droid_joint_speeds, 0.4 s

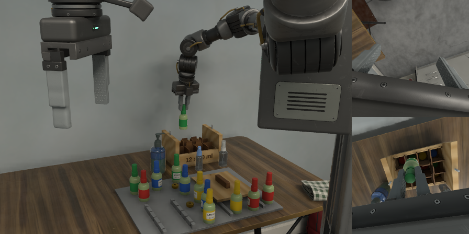R joints 89 71 -117 71 -57 -1 -34, 466 -691 984, 12 -16 -98, -80 -60 0, 19. L joints -7 135 11 125 -61 36 142, 368 445 1300, 0 0 -100, 0 100 0, 110. Torso joints 893. Base. Camera 127 914 1441, 22 -93 -29, -97 -23 0

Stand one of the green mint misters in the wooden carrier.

[-0.26, -0.12, -0.01, -0.18, 0.22, 0.07, 0.02, 0.88, 0.01, -0.01, -0.01, 0.01, 0.00, 0.00, 0.00, 0.00, 0.000, 0.000, 0.000, 0.000]
